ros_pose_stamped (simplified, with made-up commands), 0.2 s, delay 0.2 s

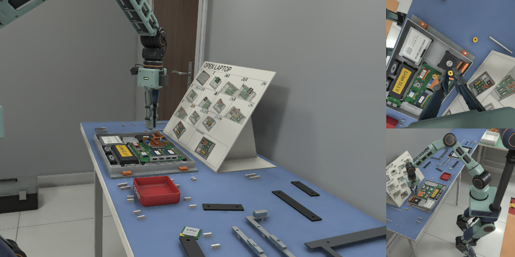R 564 -35 67, 1 0 -100, 87 50 0, 14. Base. Camera -89 -987 329, 65 73 -23, 76 -65 7
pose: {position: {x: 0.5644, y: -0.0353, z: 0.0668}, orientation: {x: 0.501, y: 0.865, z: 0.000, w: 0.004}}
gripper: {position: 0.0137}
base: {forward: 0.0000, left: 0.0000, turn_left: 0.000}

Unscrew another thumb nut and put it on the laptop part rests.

pose: {position: {x: 0.5586, y: 0.0283, z: 0.0673}, orientation: {x: 0.794, y: 0.608, z: 0.003, w: 0.001}}
gripper: {position: 0.0000}
base: {forward: 0.0000, left: -0.0001, turn_left: 0.000}
